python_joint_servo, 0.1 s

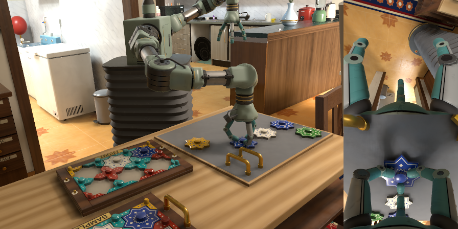R joints 57 68 -63 91 -134 103 57, 453 -478 22, 0 0 -100, -36 93 0, 30, tips 0 -23 132, 20 12 132, -20 12 133. L joints 118 50 -95 112 -109 122 -68, 420 243 299, 0 0 -100, 0 -100 0, 142, tips 0 82 147, 71 -41 147, -71 -41 147. Torso joints 340. Base. Camera 395 -1505 507, -18 92 -34, 98 17 -6
right.servo_j([0.988, 1.194, -1.101, 1.591, -2.342, 1.806, 0.996])
right.gripper.move(0.030)
right.move_thumb(0.000, -0.023, 0.132)
right.move_index(0.020, 0.012, 0.132)
right.move_middle(-0.020, 0.012, 0.133)
left.servo_j([2.060, 0.869, -1.652, 1.961, -1.901, 2.130, -1.192])
left.gripper.move(0.142)
left.move_thumb(0.000, 0.082, 0.147)
left.move_index(0.071, -0.041, 0.147)
left.move_middle(-0.071, -0.041, 0.147)
torso.move(0.340)
base.move(0.000, 0.000, 0.000)

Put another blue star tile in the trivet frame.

right.servo_j([0.974, 1.188, -1.100, 1.582, -2.341, 1.787, 1.002])
right.gripper.move(0.023)
right.move_thumb(0.000, -0.020, 0.132)
right.move_index(0.016, 0.009, 0.132)
right.move_middle(-0.016, 0.009, 0.133)
left.servo_j([2.060, 0.868, -1.652, 1.961, -1.901, 2.130, -1.192])
